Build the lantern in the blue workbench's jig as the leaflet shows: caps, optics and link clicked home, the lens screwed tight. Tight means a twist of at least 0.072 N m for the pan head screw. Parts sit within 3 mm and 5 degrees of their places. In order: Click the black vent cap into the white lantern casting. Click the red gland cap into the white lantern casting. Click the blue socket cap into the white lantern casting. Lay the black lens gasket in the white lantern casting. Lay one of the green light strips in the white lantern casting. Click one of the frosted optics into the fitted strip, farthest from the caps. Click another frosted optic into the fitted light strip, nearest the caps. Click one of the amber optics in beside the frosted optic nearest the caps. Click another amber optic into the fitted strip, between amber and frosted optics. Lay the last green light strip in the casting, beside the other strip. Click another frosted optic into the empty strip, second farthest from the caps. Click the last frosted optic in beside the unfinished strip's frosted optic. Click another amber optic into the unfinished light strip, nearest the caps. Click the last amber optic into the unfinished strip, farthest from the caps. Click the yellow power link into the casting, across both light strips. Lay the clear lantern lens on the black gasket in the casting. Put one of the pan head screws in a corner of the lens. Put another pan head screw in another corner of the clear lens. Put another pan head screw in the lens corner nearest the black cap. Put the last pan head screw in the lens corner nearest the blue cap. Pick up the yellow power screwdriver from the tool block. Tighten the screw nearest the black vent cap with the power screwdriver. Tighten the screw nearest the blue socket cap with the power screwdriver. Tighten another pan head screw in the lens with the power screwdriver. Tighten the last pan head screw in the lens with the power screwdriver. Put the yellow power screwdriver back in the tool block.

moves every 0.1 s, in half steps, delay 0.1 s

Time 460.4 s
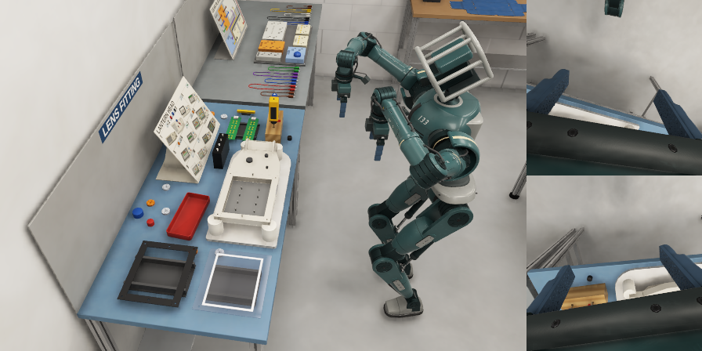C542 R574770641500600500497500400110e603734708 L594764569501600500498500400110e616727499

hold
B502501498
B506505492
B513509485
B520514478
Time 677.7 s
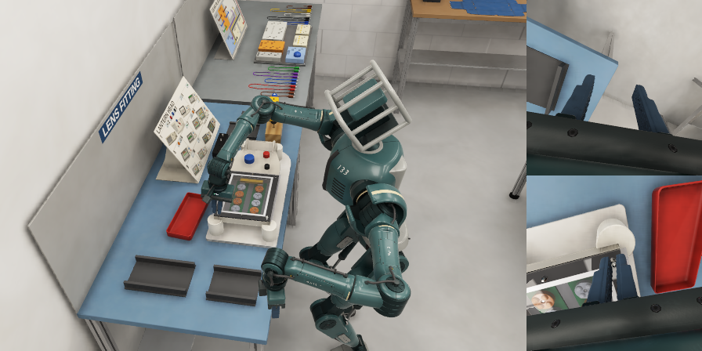C542 R452814540489599501402489515008e494745605 L503800432500600500508500400050e576755413

hold
R500500500500500500514
R500500500500500500511
hold
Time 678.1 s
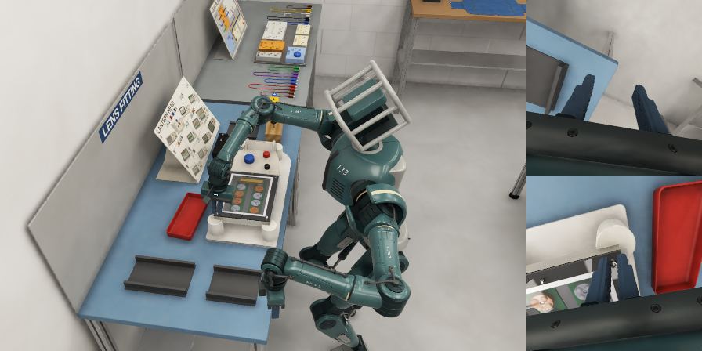C542 R452814540489599501402489515015e494745605 L503800432500600500508500400050e576755413

hold
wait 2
R500486500
R500472506500500500506
R497468537
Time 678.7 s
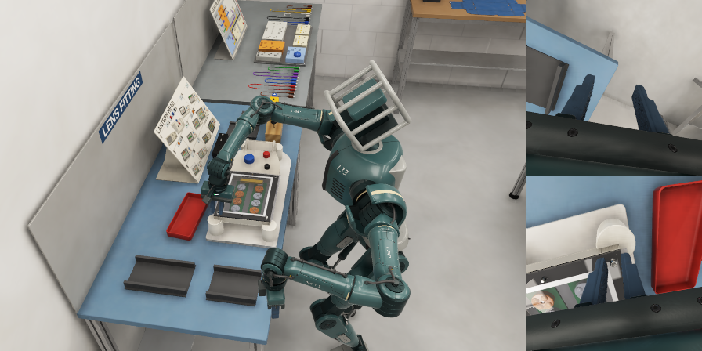C542 R452813540489599501402489515019e494745605 L503800432500600500508500400050e576755413

R496474572499500498500
R495482591e514484574
R495490598501500496500
R496492599
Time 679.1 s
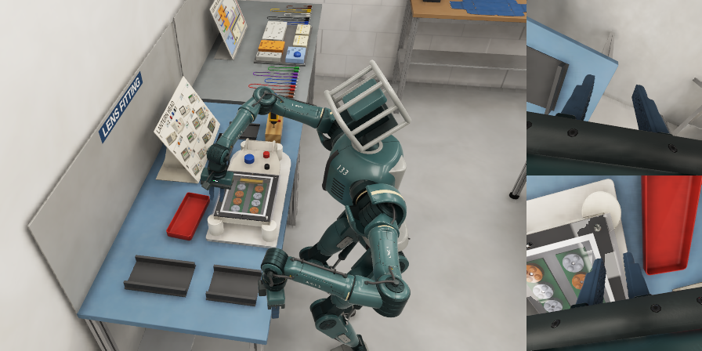C542 R451807554490599500402490516025e496741617 L503800432500600500508500400050e576755413

R496494599501500497500
R494496600501500496500
R494496600
R495496602501500497500
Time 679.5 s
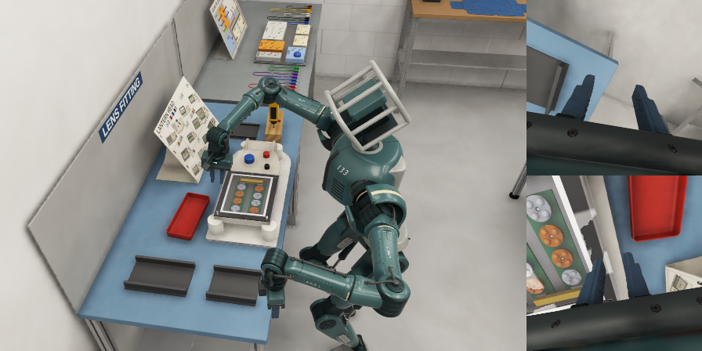C542 R450806576493600500401493515025e501742634 L503800432500600500508500400050e576755413

R496498599501500497500e534502558
R496498599501500496500
R495498598
R496500599501500497500
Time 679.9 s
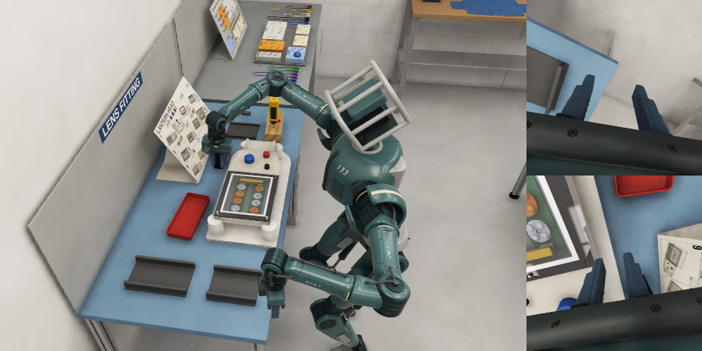C542 R449805599495600500401495515025e509743648 L503800432500600500508500400050e576755413

R496500599501500496500
R496500599
R494502600501500497500
R494504600501500497500e523506523
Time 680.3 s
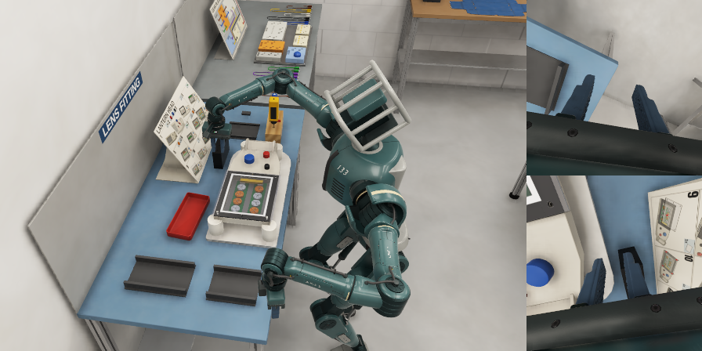C542 R448805621497600500401497515025e516747657 L503800432500600500508500400050e576755413

R495504598501500496500
R496506595
R497512584
R497522556
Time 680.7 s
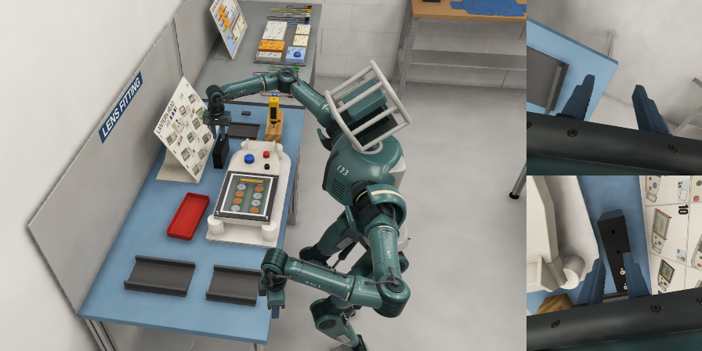C542 R447806643500600500401500515025e520749662 L503800432500600500508500400050e576755413

R499528526
R499520509
hold
hold
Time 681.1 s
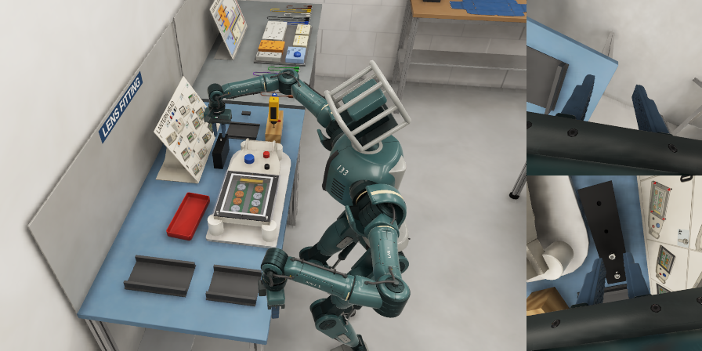C542 R447811651500600500401500515025e521751663 L503800432500600500508500400050e576755413

hold
hold
R500510500500498500500
R501522502499496498500
R501528504499496498500
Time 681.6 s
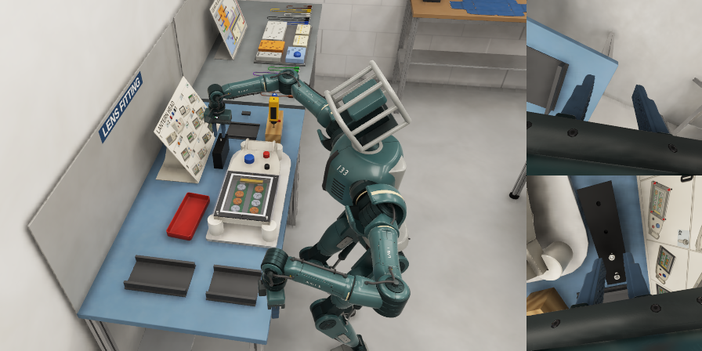C542 R447812651500600500401500514025e521752663 L503800432500600500508500400050e576755413

R500526500
R502516499
hold
R500500500
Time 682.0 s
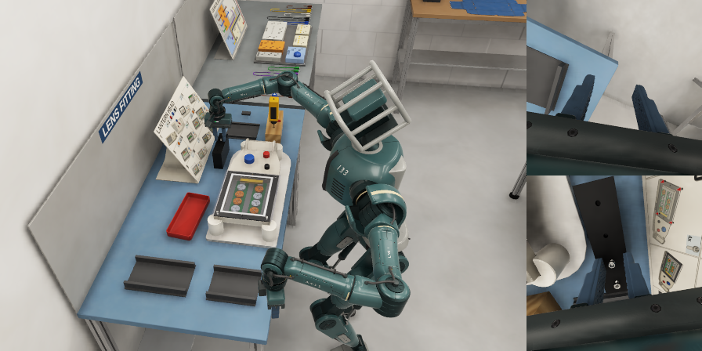C542 R447817651500600500401501513025e520754663 L503800432500600500508500400050e576755413

R500500500500500500476
hold
hold
hold
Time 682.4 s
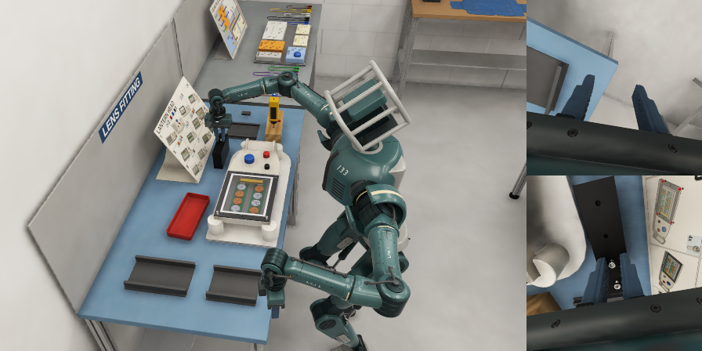C542 R447817651500600500401500513012e520754663 L503800432500600500508500400050e576755413

hold
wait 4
R500498500
R500482500
R503462497
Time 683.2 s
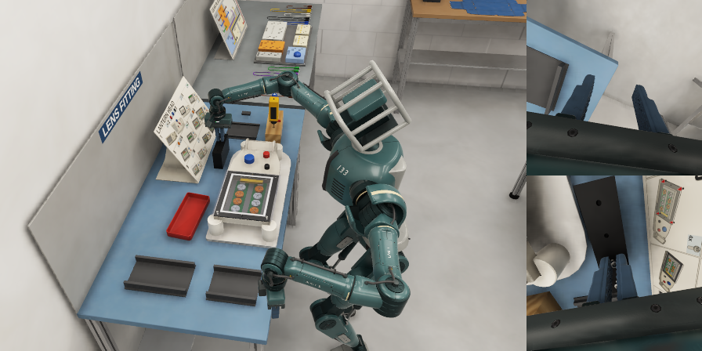C542 R447816651501600500401501513008e521754663 L503800432500600500508500400050e576755413

R518446480
R537440461e524478514
R552450445e532480518
R563464432500502500500e533488520
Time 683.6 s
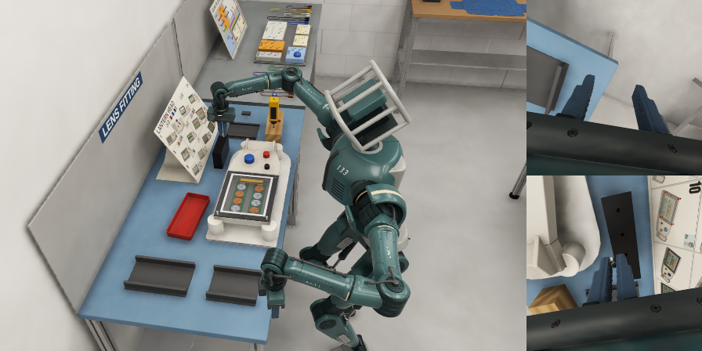C542 R453804645500600500401500513008e524750665 L503800432500600500508500400050e576755413

R569476428
R571482425
R571490425
R570492423499502498500
